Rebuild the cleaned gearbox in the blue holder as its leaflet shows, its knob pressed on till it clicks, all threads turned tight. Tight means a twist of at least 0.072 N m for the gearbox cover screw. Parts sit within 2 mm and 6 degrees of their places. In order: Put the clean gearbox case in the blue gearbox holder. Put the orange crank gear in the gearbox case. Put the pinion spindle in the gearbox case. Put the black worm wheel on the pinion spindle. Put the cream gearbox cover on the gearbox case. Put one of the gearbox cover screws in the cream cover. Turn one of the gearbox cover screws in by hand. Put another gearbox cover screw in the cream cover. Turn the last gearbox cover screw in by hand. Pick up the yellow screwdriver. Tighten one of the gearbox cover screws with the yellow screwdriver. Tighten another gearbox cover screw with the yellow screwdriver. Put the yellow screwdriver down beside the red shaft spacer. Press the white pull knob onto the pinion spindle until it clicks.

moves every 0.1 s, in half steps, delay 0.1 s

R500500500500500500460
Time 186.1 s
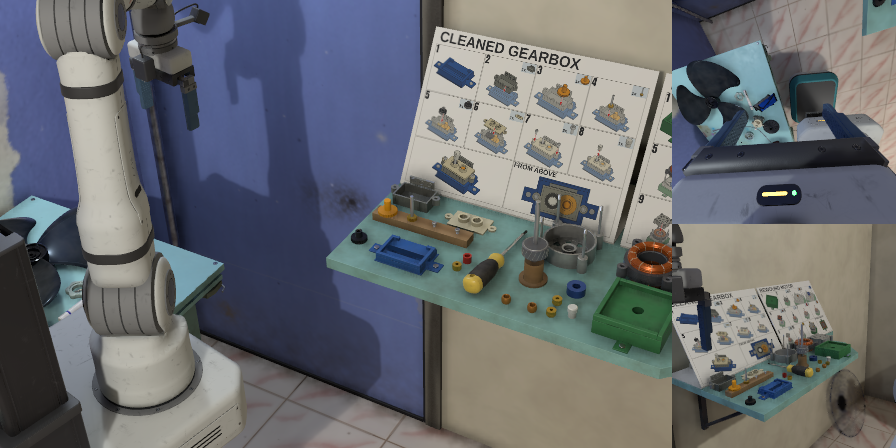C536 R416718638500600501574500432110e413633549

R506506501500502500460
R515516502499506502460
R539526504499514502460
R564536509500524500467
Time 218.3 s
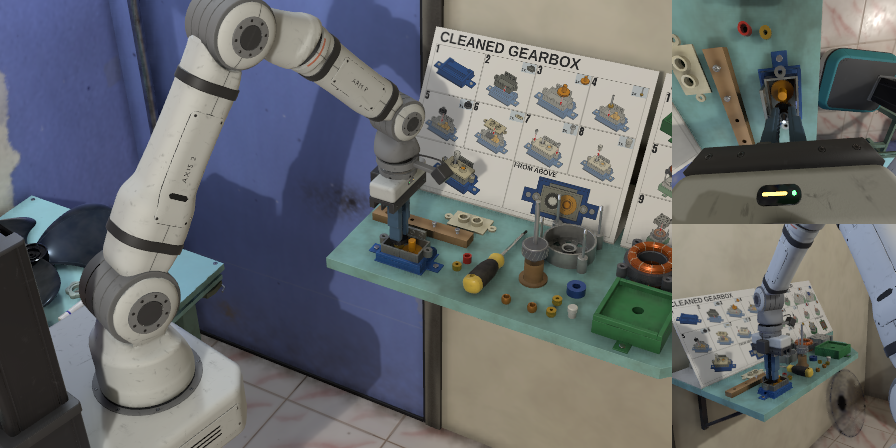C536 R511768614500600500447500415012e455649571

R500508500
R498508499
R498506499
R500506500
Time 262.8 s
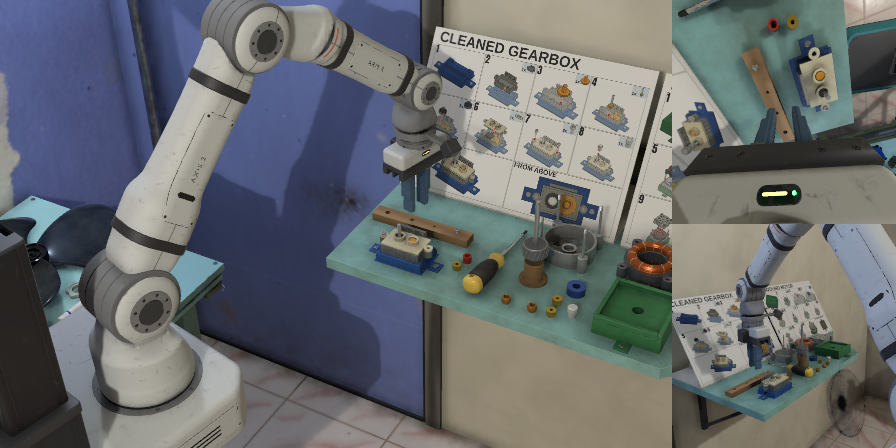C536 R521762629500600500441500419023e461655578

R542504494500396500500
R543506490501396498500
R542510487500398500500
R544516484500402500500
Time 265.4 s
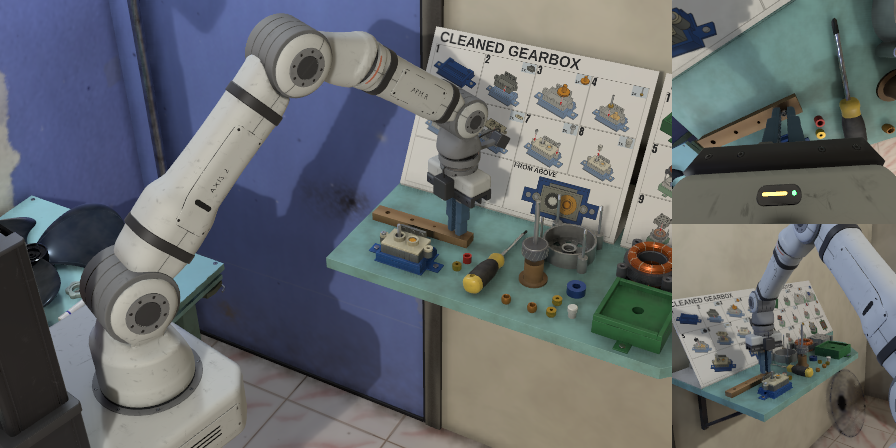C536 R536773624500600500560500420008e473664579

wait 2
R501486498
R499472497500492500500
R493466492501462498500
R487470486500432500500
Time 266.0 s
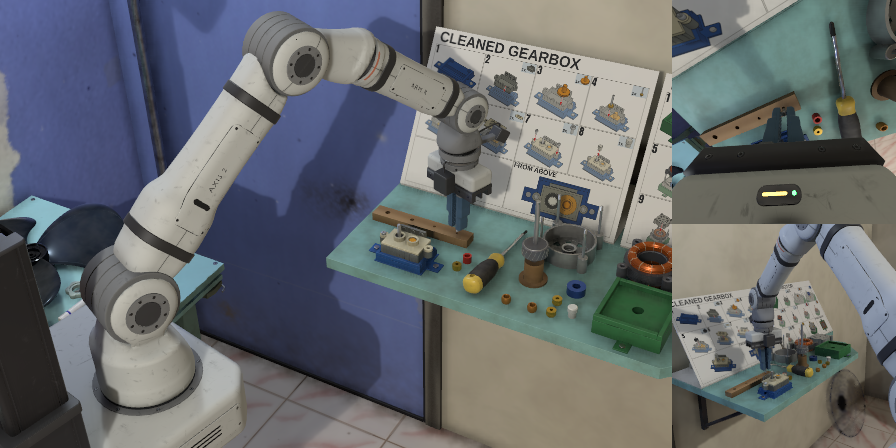C536 R536770624500600500564500423008e472663579

R483474481500410500500
R482480478500400500500
R481482477500396500500
R481486477500396500500
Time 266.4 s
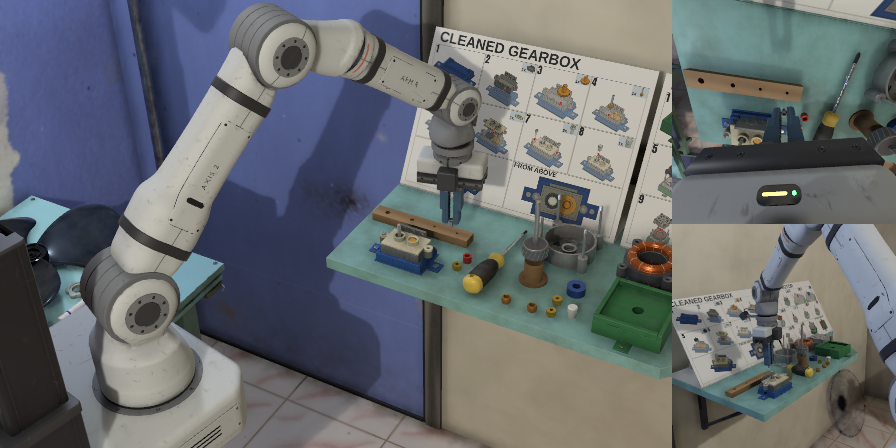C536 R533765620500600500597500478008e468658576

R482488478500396500500
R482490478500396500500
R482490478500396500500
R481492477502394501500
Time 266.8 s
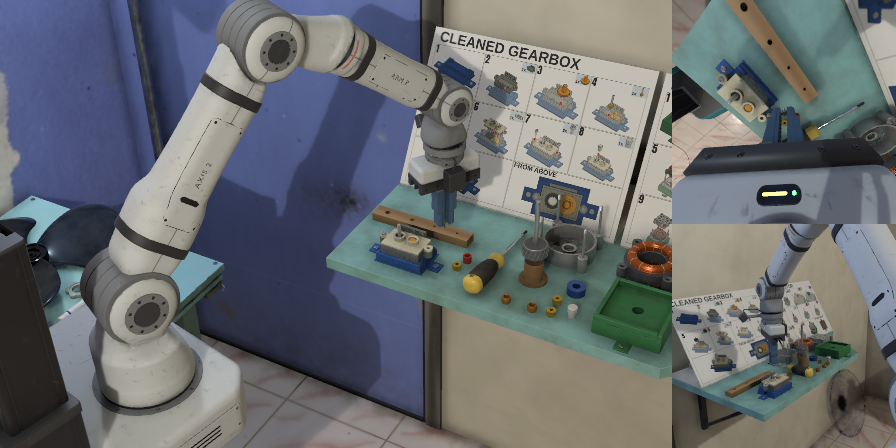C536 R529763615500600500587500550008e465654572

R481492477502394501500
R481496477500396500500
R482498478500398500500
R484502479500402500500
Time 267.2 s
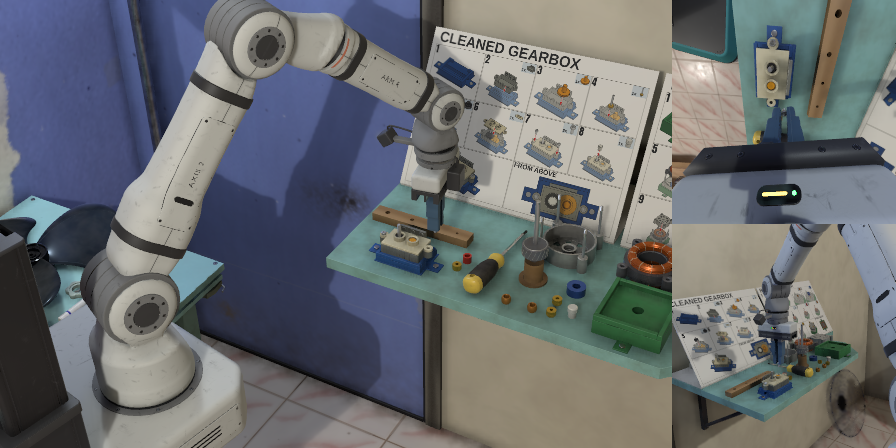C536 R525761611500600500530500595008e461651569

R487504483500416500500
R489508487500434500500
R492514491500458500500
R497516494500478500500
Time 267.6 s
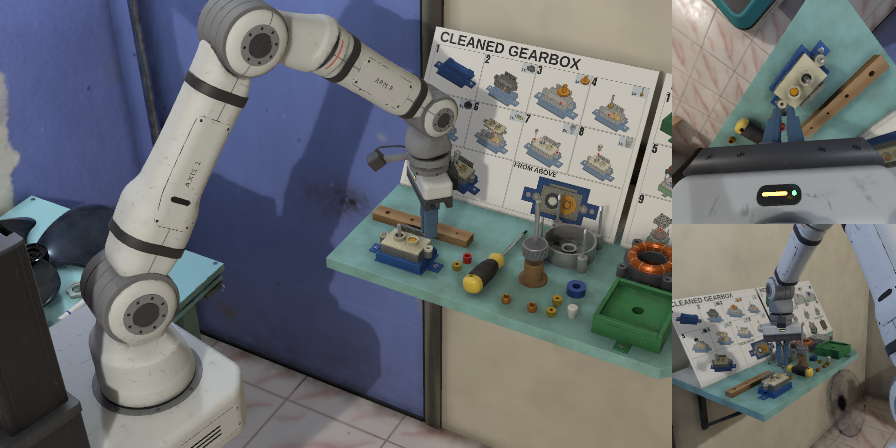C536 R523763607500600500475500597008e460649567

R499512497
R500506500500498500500
hold
hold
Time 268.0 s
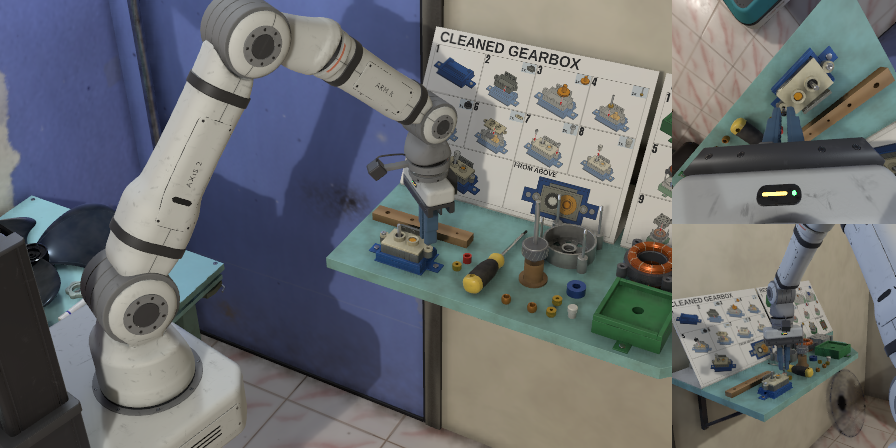C536 R522765607500600500469500595008e460650568

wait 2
R499502497
R499504497
R500508500
R500510500
R500512500
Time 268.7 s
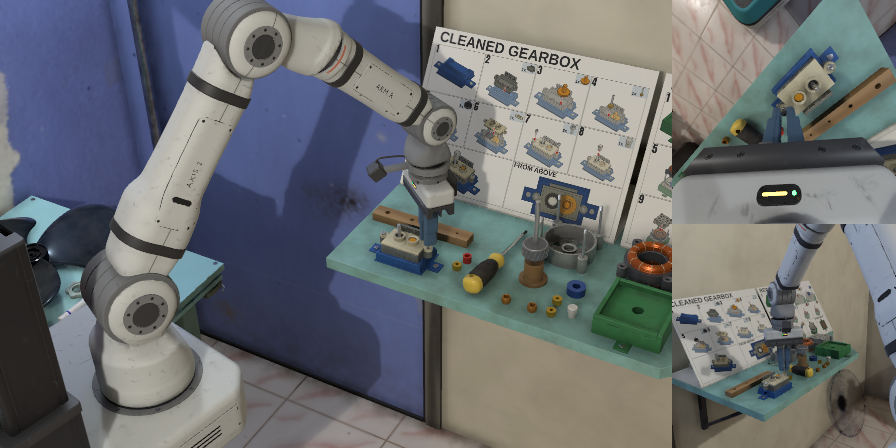C536 R522766607500600500469500595008e461650568

R500510500
R500508500
R500506500
R500504500
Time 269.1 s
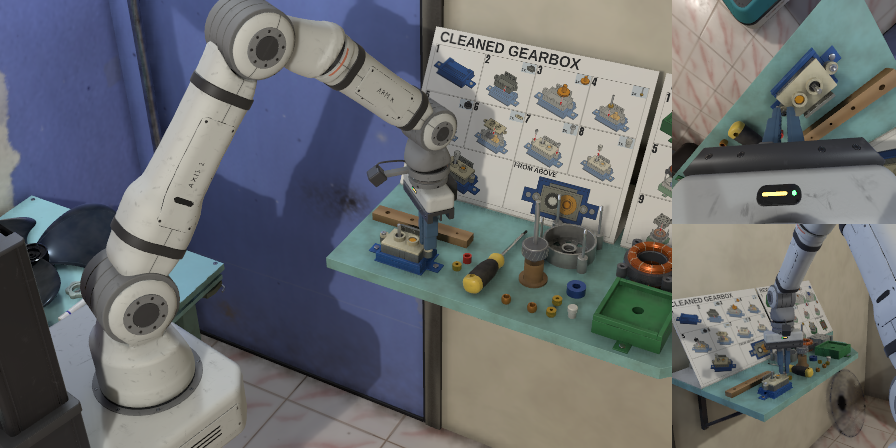C536 R522768607500600500469500595008e462651568

R500502500
hold
hold
R500502500500546500500
R500502500500592500500
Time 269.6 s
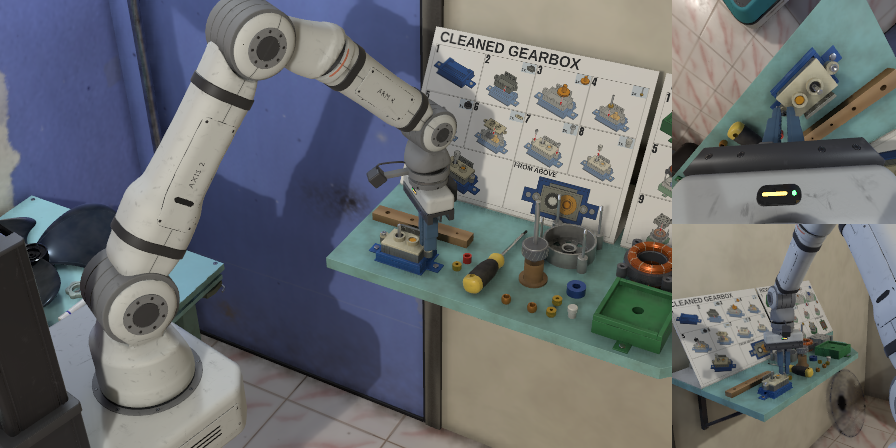C536 R522768607500600500469500595008e462651569

R500502500500614500500
R500502500500616500500
R500502500500618500500
R500502500500618500500
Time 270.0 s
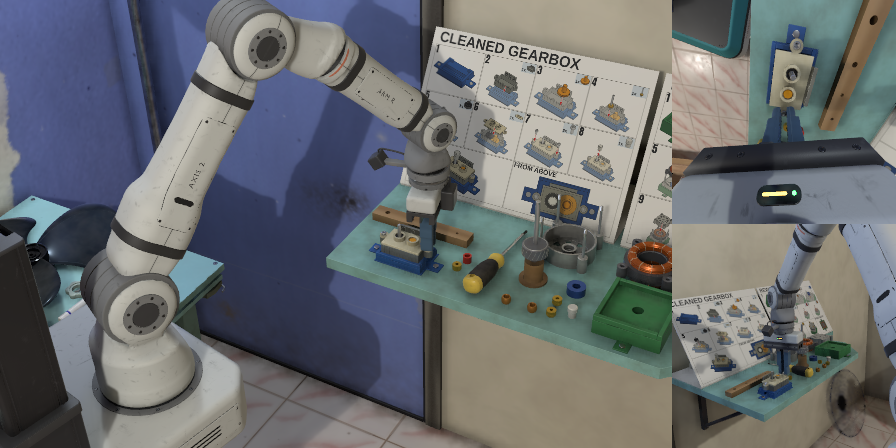C536 R522768607500600500539500592008e462651569

R500502500500618500500
R500502500500616500500
R500502500499616502500
R500502500499618502500
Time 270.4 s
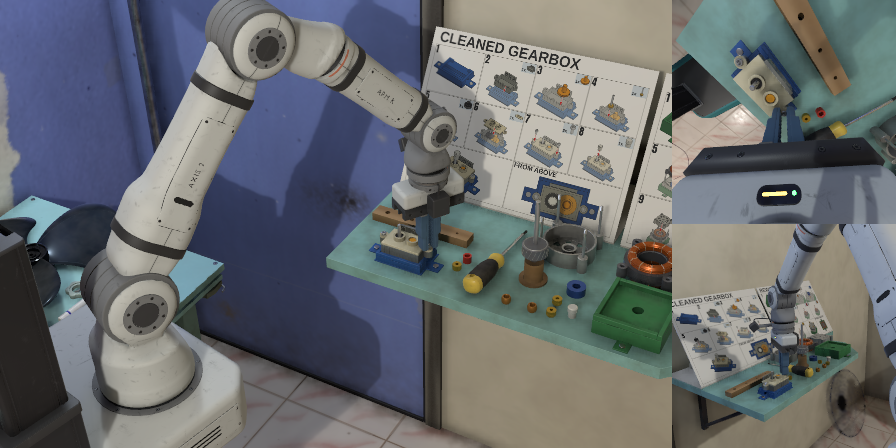C536 R522768607500600500594500533008e462651568

R500502500498618499500
R500502500498618499500
R500502500500616500500
R500502500500616500500
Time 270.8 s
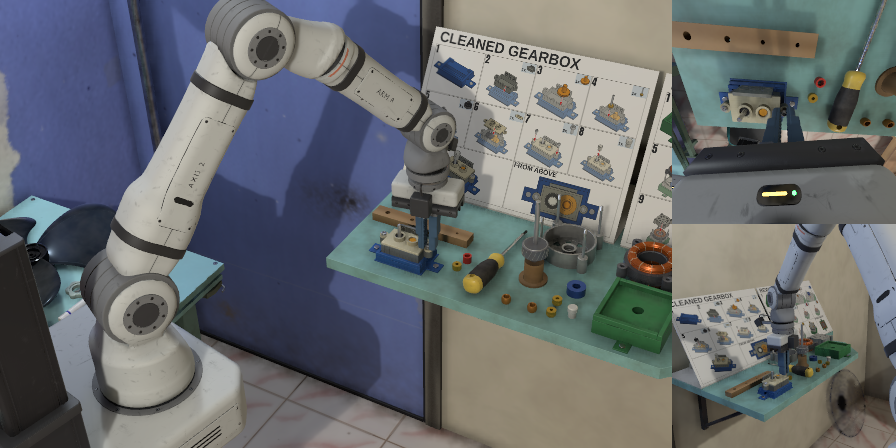C536 R522768607501600500588499452008e462651569

R500500500500618500500
R500500500500618500500
R500500500500616500500
R500500500500616500500
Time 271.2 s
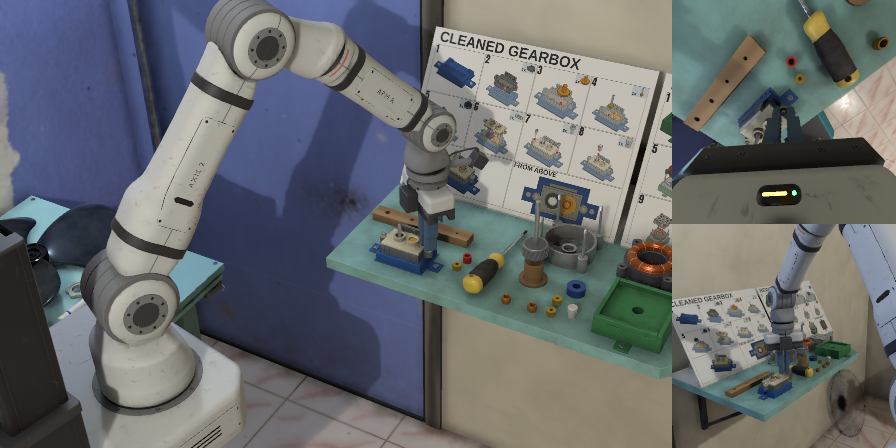C536 R522768607501600500524500403008e462651569

R500500500500616500500
R500500500500616500500
R500500500500616500500
R500500500500616500500
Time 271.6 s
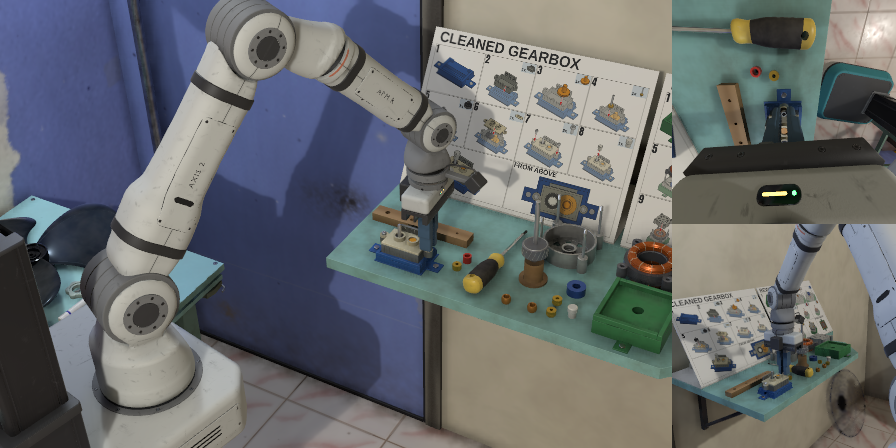C536 R522768607500600500445500417008e462651569

R500500500500616500500
R500500500500616500500
R500500500500616500500
R500500500499616502500
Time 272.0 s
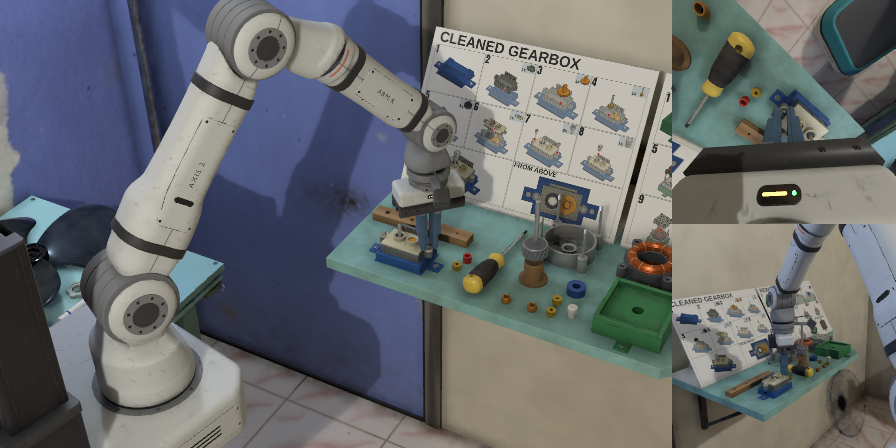C536 R522769607500600500400500495008e462651569

R500500500499616502500
R500500500500608500510
R500500500498570499505
R500500500500528500500
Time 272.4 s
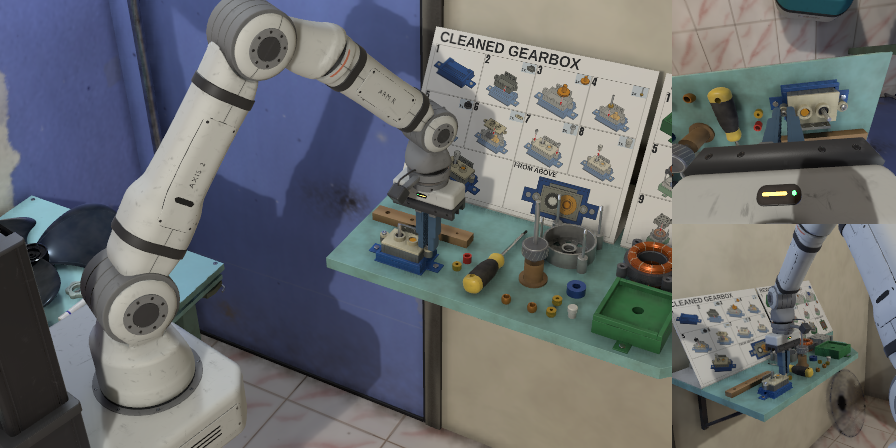C536 R523769607500600500421500561008e462651569

hold
R498500499500500500500
hold
R500500500
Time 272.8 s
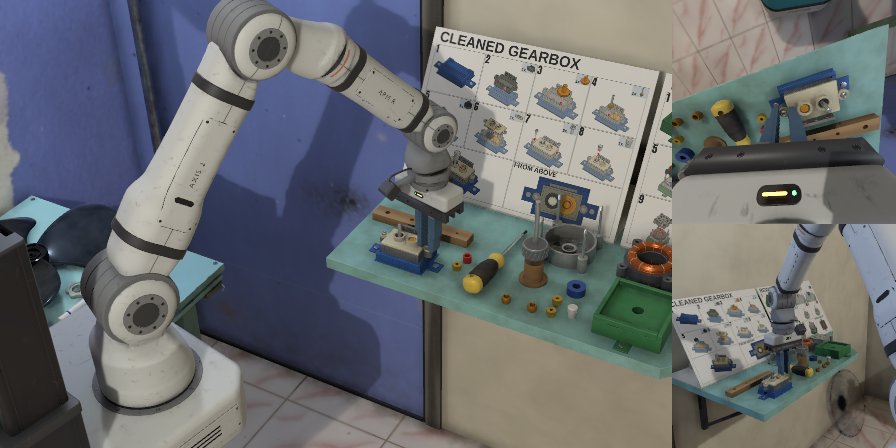C536 R522769607500600500429500571013e462651569

hold
hold
hold
R500498500500454500500
R500498500500408500500
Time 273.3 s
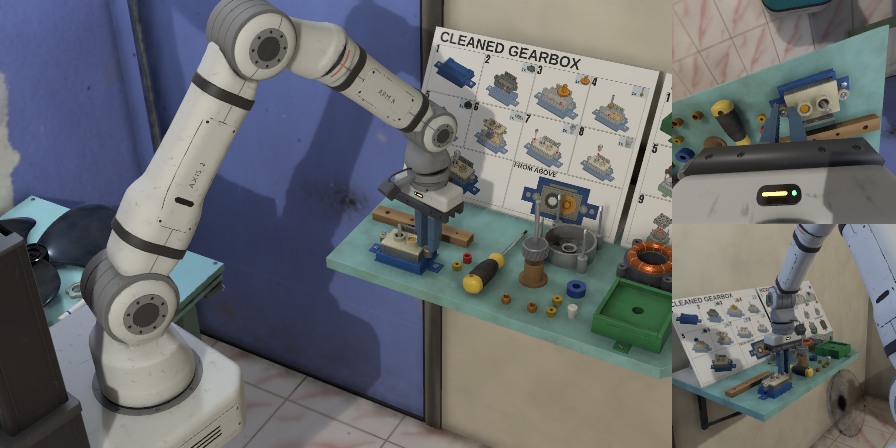C536 R523769607500600500422500562013e462651569

R500498500500384500500
R500500500502384501500
R500500500502384501500
R500500500502384501500
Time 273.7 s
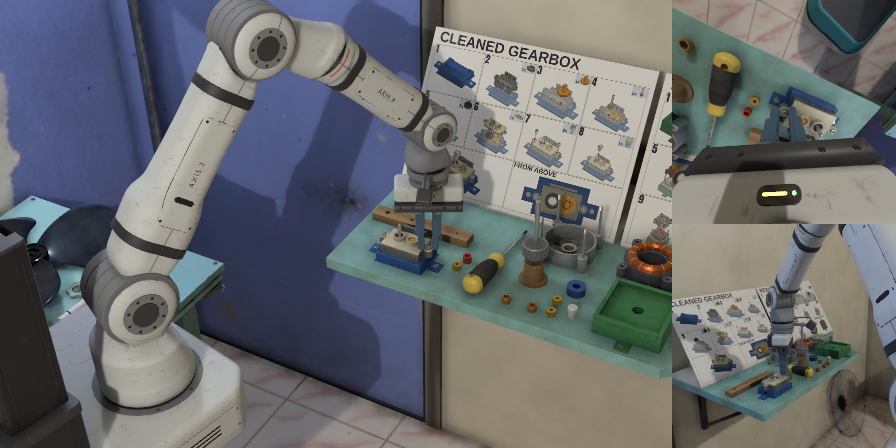C536 R523769607500600500400500495013e462651569

R498500499500382500500
R500500500500382500500
R500500500502384501500
R500500500502384501500
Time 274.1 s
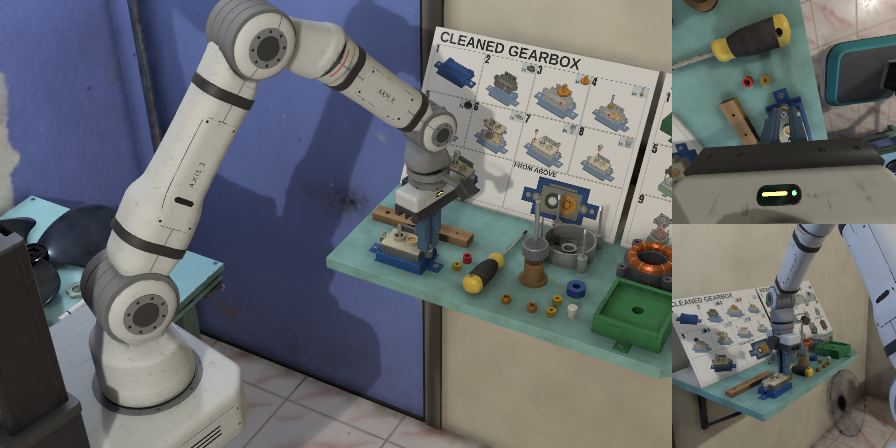C536 R523769607500600500437500423013e462651569

R500498500500384500500
R500498500500382500500
R500500500502382501500
R499500497502384501500
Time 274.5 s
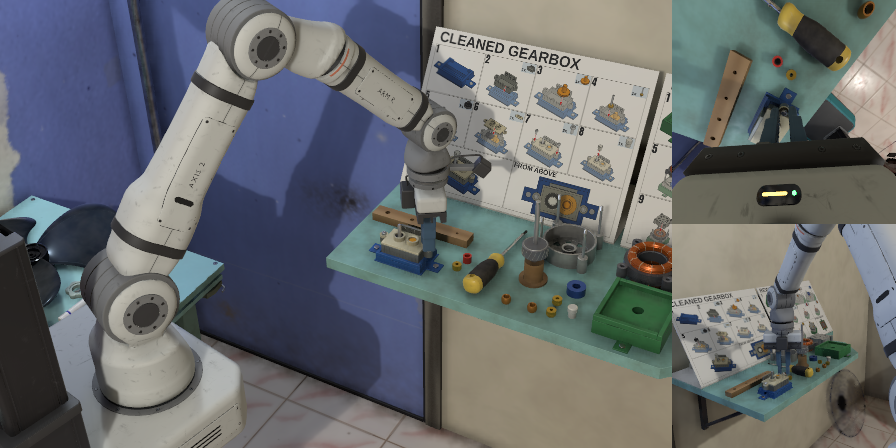C536 R522768607500600500515500401013e462651569

R498500499500384500500
R500498500501384498500
R500500500500384500500
R500500500500384500500
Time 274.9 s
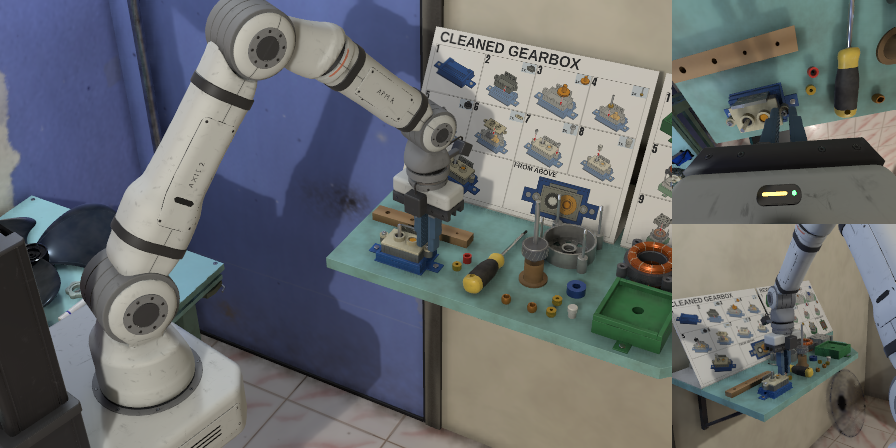C536 R523768607500600500583500444013e462651569

R500500500500382500500
R500498500502382501500
R500498500502384501500
R500500500500384500500
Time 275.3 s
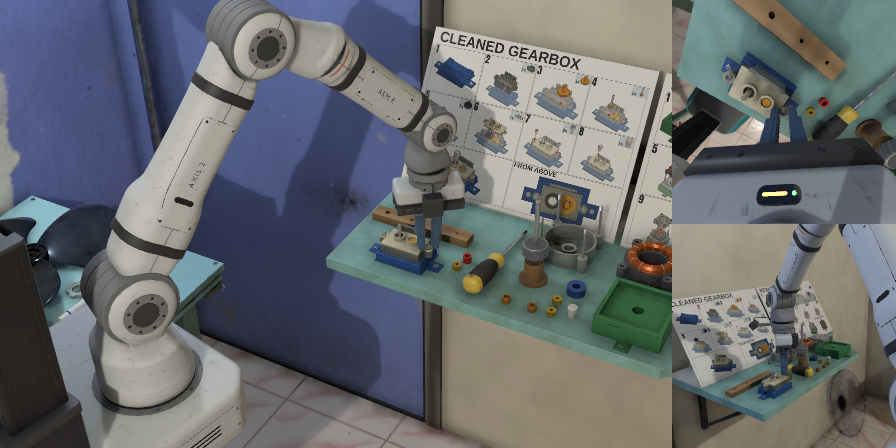C536 R522768607500600500597500524013e462651569

R500500500500384500500
R500500500500382500500
R500500500503382499500
R500500500503384499500
